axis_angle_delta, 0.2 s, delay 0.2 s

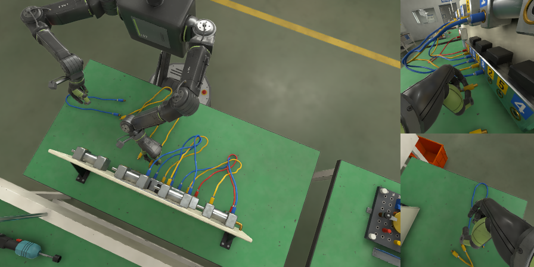R 483 -177 999, 39 52 -76, 1 -83 -56, 15, tips 17 26 107, 17 68 107, 7 43 74, -10 40 66, -22 39 59. L 600 198 896, 50 18 -85, 1 -98 -20, 2, tips 18 -34 106, 19 -57 107, 7 -45 63, -10 -42 56, -22 -42 51. Base. Camera 653 462 2110, -22 -9 -97, -39 92 0

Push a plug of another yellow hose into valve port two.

right position: 0.0 0.0 0.0; gripper: 1.5; thumb: 0.0 -0.1 0.0; index: 0.0 0.1 0.0; middle: 0.0 0.0 0.0; ring: 0.0 0.0 0.0; little: 0.1 0.0 0.0
left position: 3.0 0.0 -0.2; rotation: -0.44 0.78 0.44 6.6; gripper: 0.0; thumb: 0.2 -1.3 -0.7; index: 0.3 1.4 -0.8; middle: 0.0 0.0 0.0; ring: 0.0 -0.1 0.0; little: 0.0 0.0 0.0
base: 0.0 0.0 0.0
